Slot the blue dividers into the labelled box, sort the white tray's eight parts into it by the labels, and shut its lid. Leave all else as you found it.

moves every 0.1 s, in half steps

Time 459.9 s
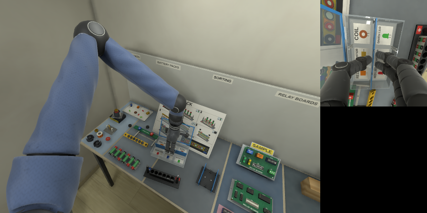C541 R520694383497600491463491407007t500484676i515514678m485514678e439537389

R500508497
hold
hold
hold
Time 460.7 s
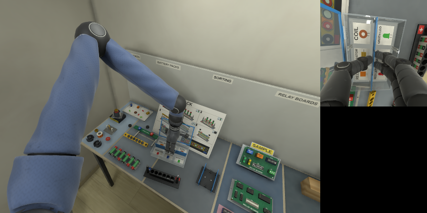C541 R520696383497600492463491407001t500487676i515510678m485510678e439538389

Rt500503499i500497499m500497499
Rt500510495i500492496m500493496
Rt500517491i500487493m500488493
Rt500517491i500487494m500487494
R500500497t500517492i500486494m500486494
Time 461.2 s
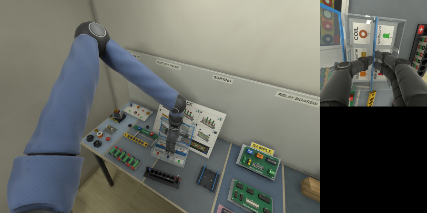C541 R520696383497600492463491407000t500489676i515509677m485509677e439538389

R500502497
R500506497
R500508497m500487494
R500508497
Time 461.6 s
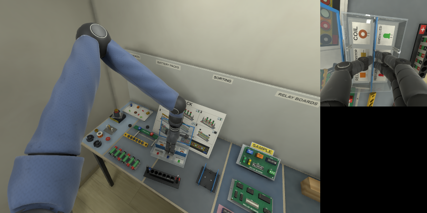C541 R520697383497600491463491407000t500489676i515509678m485508677e440539390

R500506497
R500502497
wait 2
Rt500509496i500493497m500493497
Rt500501500i500499500m500499500
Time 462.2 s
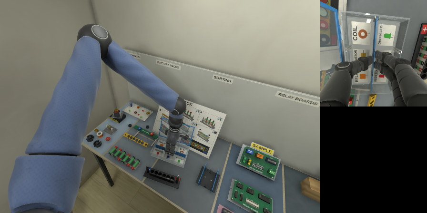C541 R520699383497600492463491407000t500489676i515509678m485509677e440540390

Rt500499500i500501500m500501500
Rt500497500i500503500m500503500
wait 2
Ri500502500m500502500
Rt500499500i500502500m500502500
Ri500502500m500502500
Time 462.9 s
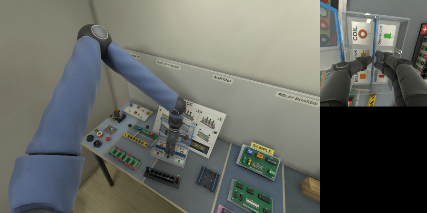C541 R520699383497600492463491407005t500485676i515513678m485513677e440540390

hold
R500482497501502499500t500499500i500501500
R501456496501506499500
R515440487506516497500
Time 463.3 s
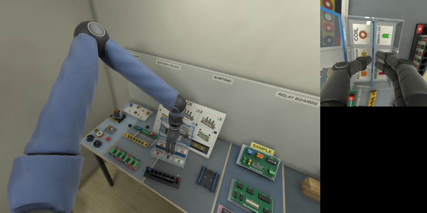C541 R521693382497600493460492409007t500484676i515514678m485514678e438537389

R539442468514532491500
R557458455518546487500m500501501
R563480453521550487500e551484488
R563494455521552487500e559492491
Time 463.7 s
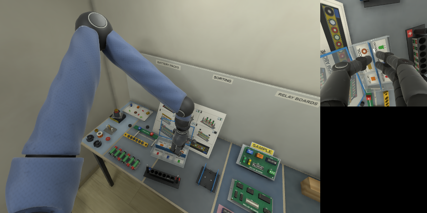C541 R533686374506600506432509427008t500484676i515514678m485515678e444530385

R563498455517554491500e559498494
R562498457513554496500e561506495
R559498457508556500500e562506494
R559496457507556501500
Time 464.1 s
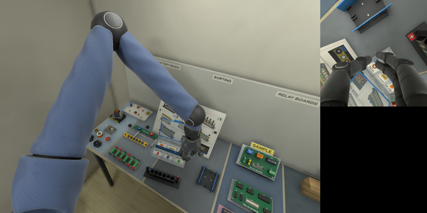C541 R547686366512599511409515462008t500484676i515514678m485515678e457529383

R560496458506556503500
R560498458506556506500
R562498460504556507500
R563496458502554510500
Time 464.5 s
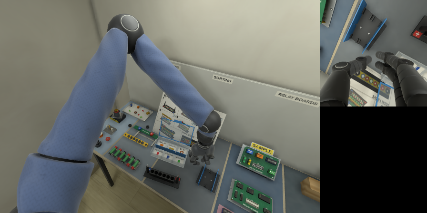C541 R560686357511599510401511503008t500484676i515514678m485515678e471530381

R565496457497554514500
R567498454493552518500
R573498454493548521500e599524471
R567500457495542517500
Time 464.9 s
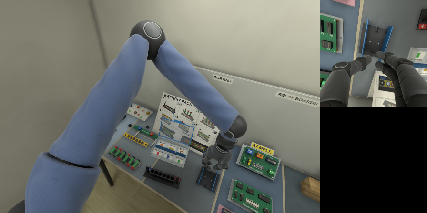C541 R573686349501600504407500536008t500484676i515514678m485515678e489534376

R555504461497532511500
R535504473497520506500
R514500489
hold
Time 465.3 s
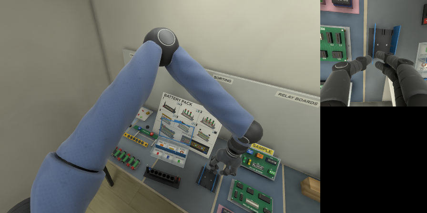C541 R581687344496600502414495551008t500484676i515514678m485515678e499538372

hold
hold
R500514497
R500532497
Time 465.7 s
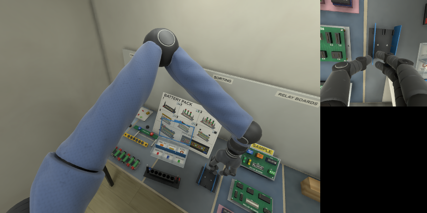C541 R581690344496600502414496551008t500484676i515514678m485515678e500538372

R500538497
R497534497
R497528497
R497520497501502499500
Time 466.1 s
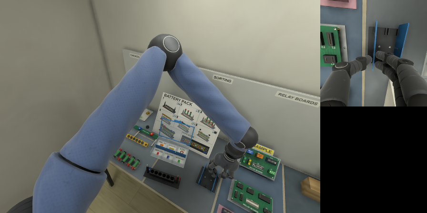C541 R581697344496600502414496551008t500484676i515514678m485515678e503543373

R497510497
hold
R500498497
hold
Rt500503501i500496500m500495500
Rt500504501i500495500m500494500
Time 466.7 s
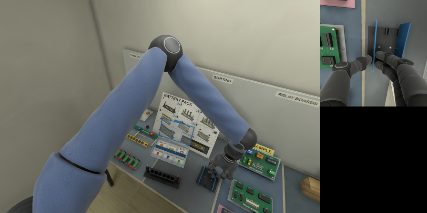C541 R581698344497600502414496552008t500484676i515514678m485515679e503543373

Rt500504500i500495500m500494499
Rt500506500i500495500m500495500
Rt500507497i500495498m500495498
Rt500513493i500490495m500490495
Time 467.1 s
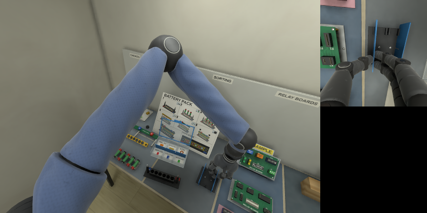C541 R581698344497600502414496552000t500488677i515510679m485510679e503543373

Rt500519489i500486492m500485492
Ri500487493
R500494497t500518491i500486494
R500484497
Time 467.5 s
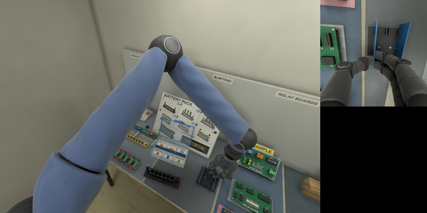C541 R581698344497600502414496552000t500490676i515509677m485509678e503543373

R499474499
R499462499
R500452497
R500452497
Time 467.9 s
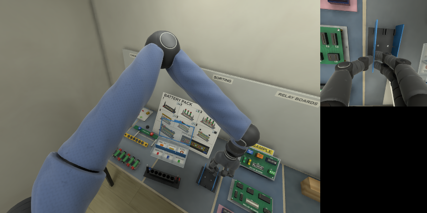C541 R581691344497600502414496552000t500490676i515509677m485508678e500539373

R500460497
R501476499
R501490499
hold
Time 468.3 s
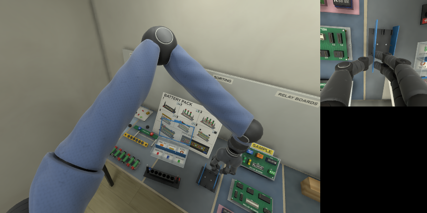C541 R581686344497600502414496552000t500490676i515509677m485508678e498537372

hold
R477482506501498499500
R454468516506496494500
R421472529508496486500
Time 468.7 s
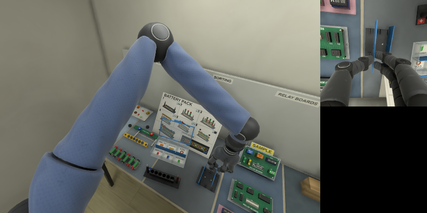C541 R578684345497600503414496551000t500490676i515509677m485508678e493533373

R396486541513496481500
R386494548511494483500
R387498552508492491500
R395498559506490497500e421468504
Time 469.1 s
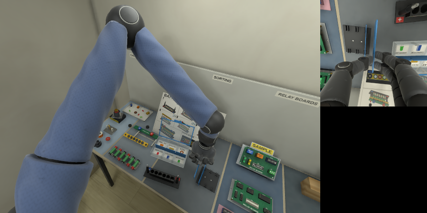C541 R557681354509599512412503547000t500490676i515509677m485508678e470523376

R398498565504490501500
R402496572504490504500
R408496577504492507500
R415496582500492511500
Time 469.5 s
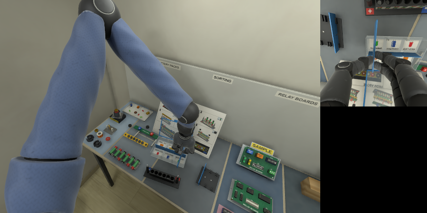C541 R535681370508598516409501541000t500490676i515509677m485508678e453517376

R420496582497492517500
R433496574497492514500e484492496
R444500563499494510500e489496497
R458508543499498507500
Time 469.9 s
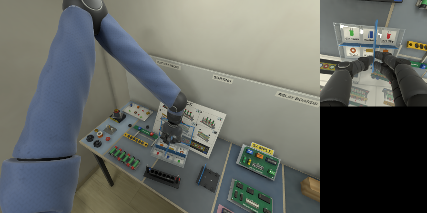C541 R516682388497599513407493535000t500490676i515509677m485508678e445514375

R473514527
R487508513
hold
R500496497503498500500
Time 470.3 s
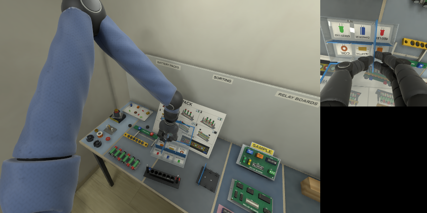C541 R513684393496599513407491536000t500490676i515509677m485508678e444516376

hold
hold
R501504496499502499500
R504510496
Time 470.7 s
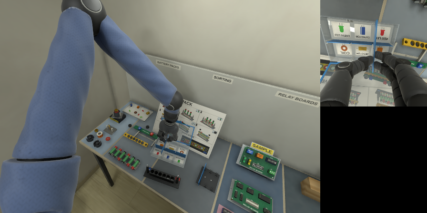C541 R513684392496599513407492535000t500490676i515509677m485508678e444516376

R503514497500502497500
R501512499
R500510497
R500510494499500501500
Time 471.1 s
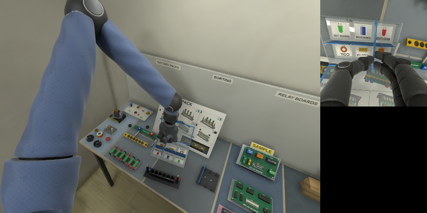C541 R513688393497599513407493536000t500490676i515509677m485508678e444518378

R500512494496500501500
R501514499492500503500
R501518501489500506500
R501522501489500506500
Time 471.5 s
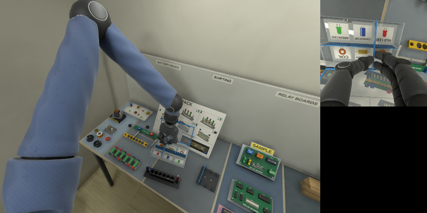C541 R513691392496600509407493536000t500490676i515509677m485509678e446522380

R503524500492500503500
R501524499496500501500
R499520499
R499516496
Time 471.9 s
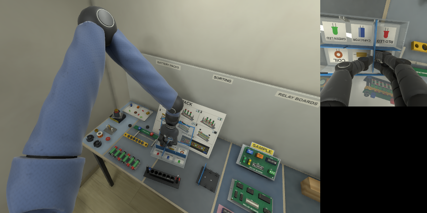C541 R514697393493600503407492537000t500490676i515509677m485509678e449526382

R500508497
R500502497t500517492i500485493
hold
hold
Rt500513494i500489495m500489495
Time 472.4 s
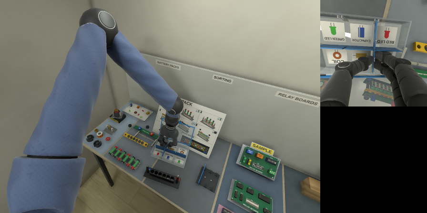C541 R514699393493600503407492537000t500490676i515509677m485509678e449527383

Rt500504498i500496498m500496498
Rt500499500i500501500m500501500
Rt500498500i500502500m500502500
Rt500497500i500503500m500503500
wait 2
Ri500502500m500502500
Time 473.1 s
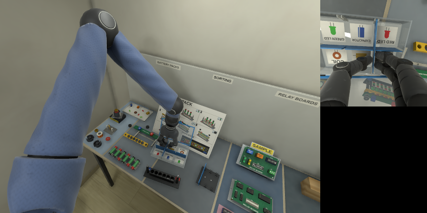C541 R514699393493600503407492537004t500486676i515512677m485512678e449527383

Rt500499500m500502500
hold
R500492497
R500468497
R507444493501500499500
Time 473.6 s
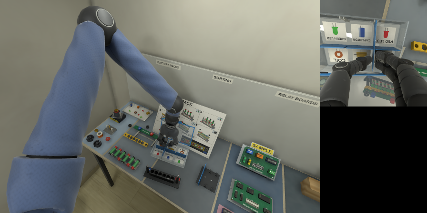C541 R513697393493600503407492537007t500485676i515514678m485514678e448526382

R532438470507504490500e494468480
R562446446513506484500e507478484
R583468430515508481500e525498497
R592490423514510480500e542518505
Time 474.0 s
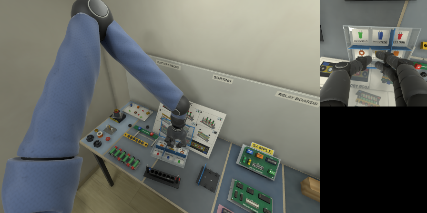C541 R525686383503599511408498540007t500485676i515514678m485514678e448520378

R595500423508512486500e562526508
R595500423500510494500e576528505
R597498421493510504500
R595496423487508513500
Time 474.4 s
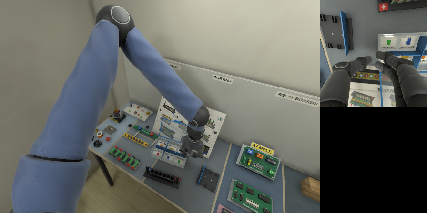C541 R549686365507599511412501548007t500485676i515514678m485514678e464524379

R590496431486506517500
R579498440486506517500
R560502453490504513500
R543506464496502507500
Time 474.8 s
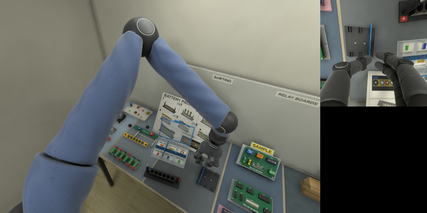C541 R564687354496600502414495551007t500485676i515514678m485514678e483532377

R522504477499502501500
hold
hold
R499496499
